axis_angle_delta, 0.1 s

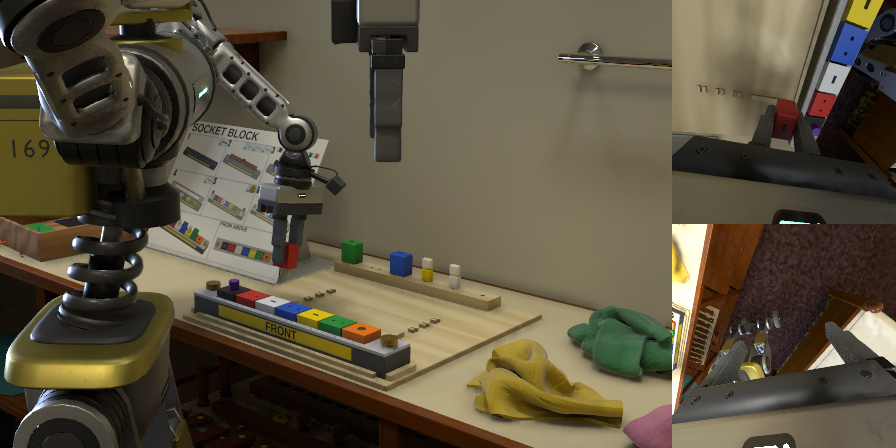R 313 -345 1229, 0 0 -100, 0 -100 0, 110. L 184 457 894, -11 -11 -99, -67 -73 16, 25. Base. Camera 273 -1180 1361, 0 97 -24, 100 0 0

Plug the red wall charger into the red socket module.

right position: 0.0 0.0 0.0
left position: -2.9 -3.7 0.2; rotation: -0.83 0.55 0.00 1.7; gripper: 0.0
